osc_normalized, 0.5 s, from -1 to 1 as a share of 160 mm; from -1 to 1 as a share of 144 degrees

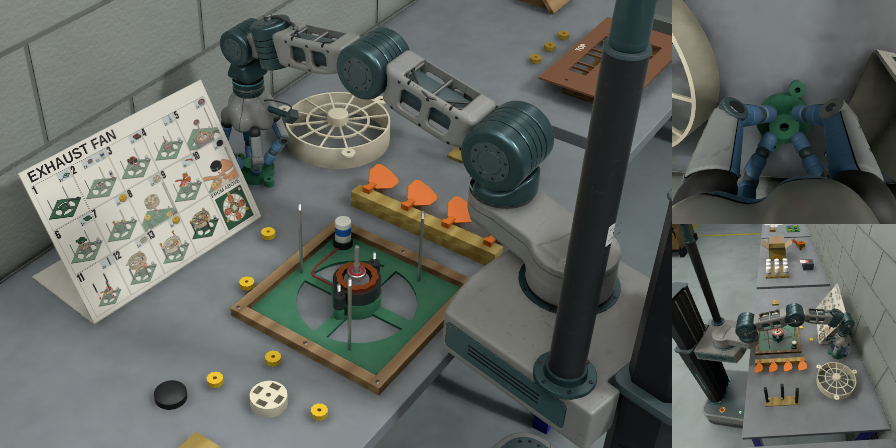R 756 84 834, 0 0 -100, 48 88 0, 35, tips 0 -26 156, 27 0 157, 0 27 157, -27 0 157. Base. Camera -609 1089 2024, 58 -52 -63, -67 -74 0

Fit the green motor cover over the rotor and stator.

[-0.259, 0.066, 0.586, 0.001, -0.001, -0.057, 0.75, 0.000, 0.000, 0.000, 0.000, 0.000, 0.000, 0.000, 0.000, 0.000, 0.000, 0.000, 0.000, 0.000, 0.000, 0.000]
